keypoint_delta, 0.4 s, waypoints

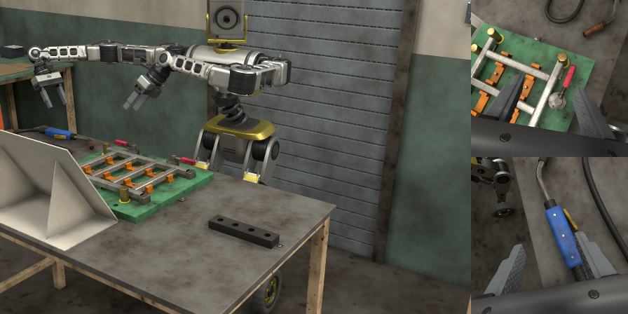R -706 589 2063, 41 86 -29, -58 0 -81, 62. L -351 516 1782, -64 77 -3, 31 29 91, 62. Base. Camera 726, 1 36 93, 100 -2 0

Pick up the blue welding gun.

R500500500 L511466459443463437460400469 B500500500
